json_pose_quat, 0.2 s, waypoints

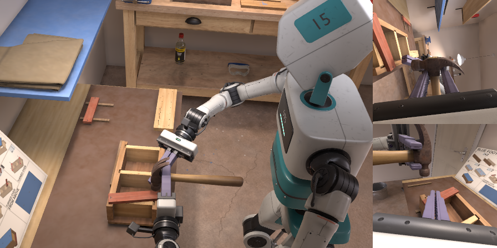R 525 105 994, 46 82 -34, 87 -49 -1, 3. L 485 154 1085, 9 -100 0, 0 0 100, 33. Base. Camera 440 934 1974, 0 -75 -66, -100 -5 6
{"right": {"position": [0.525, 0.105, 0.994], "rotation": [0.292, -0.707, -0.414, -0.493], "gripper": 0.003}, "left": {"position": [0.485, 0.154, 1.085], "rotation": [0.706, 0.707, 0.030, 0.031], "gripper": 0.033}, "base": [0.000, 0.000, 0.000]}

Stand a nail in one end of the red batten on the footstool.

{"right": {"position": [0.520, 0.086, 0.995], "gripper": 0.000}, "left": {"position": [0.484, 0.153, 1.086], "rotation": [0.707, 0.706, 0.030, 0.031], "gripper": 0.001}}
